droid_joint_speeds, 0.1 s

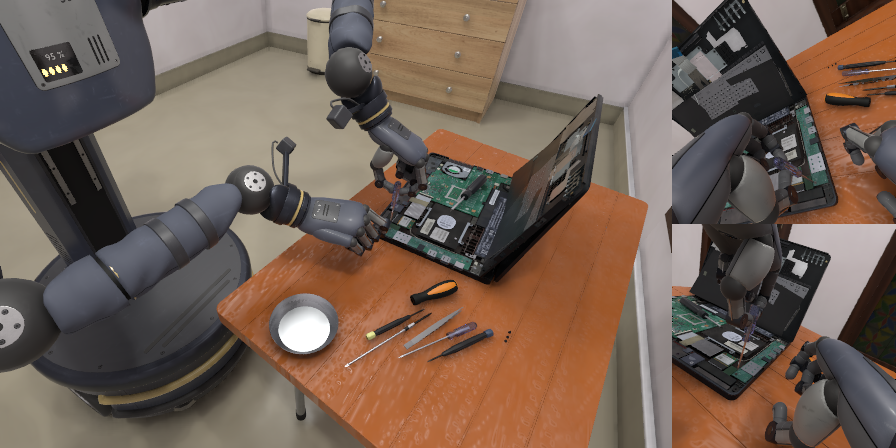R joints 43 10 -78 95 -9 -56 88, 522 149 544, 29 44 -85, 91 14 38, 17, tips 17 24 106, 17 69 107, 7 43 74, -10 40 66, -21 39 60. L joints 103 50 -126 115 42 -58 97, 545 227 597, 4 -2 -100, -98 -17 -3, 1, tips 17 -34 107, 19 -55 108, 7 -45 62, -10 -43 56, -22 -42 51. Torso joints 391. Camera 690 -290 1003, -34 65 -68, 87 49 3

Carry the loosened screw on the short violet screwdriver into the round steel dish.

[0.01, 0.00, 0.00, 0.01, 0.02, -0.02, -0.01, 0.82, 0.000, 0.000, 0.000, 0.000, 0.000, 0.000, 0.000, 0.000, 0.000, 0.000, 0.000, 0.000, 0.000, 0.000, 0.000, 0.43, 0.16, -0.57, -0.29, 0.67, 1.60, -1.93, 1.00, 0.000, 0.000, 0.000, 0.000, 0.000, 0.000, 0.000, 0.000, 0.000, 0.000, 0.000, 0.000, 0.000, 0.000, 0.000, -0.007]
